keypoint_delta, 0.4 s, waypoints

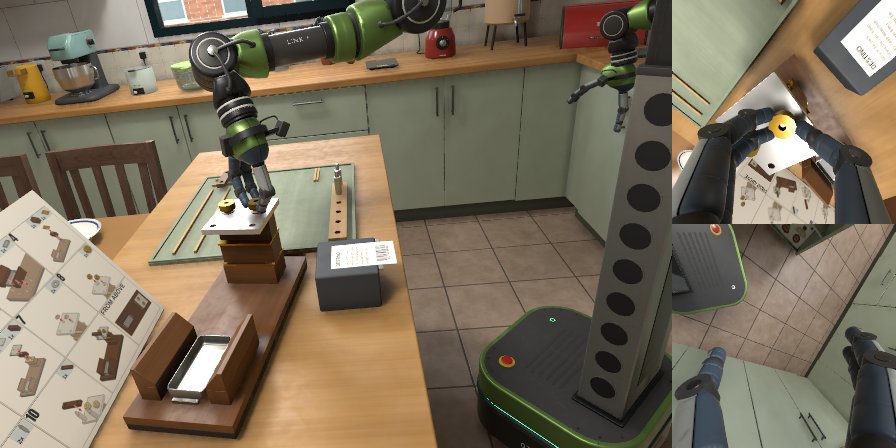R 685 431 1312, -25 91 34, -54 -42 73, 126, tips 0 -75 146, 12 74 147, -12 74 147. L -180 338 744, -7 99 11, 60 13 -79, 19, tips 0 19 144, 12 -19 146, -12 -16 145. Base. Camera 1386, -5 47 88, 99 11 0

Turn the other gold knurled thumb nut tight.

R500500500500500501500500501i500500500m500500500 L485499500496498509558503493t500479491i500519493m500514495 B500500500
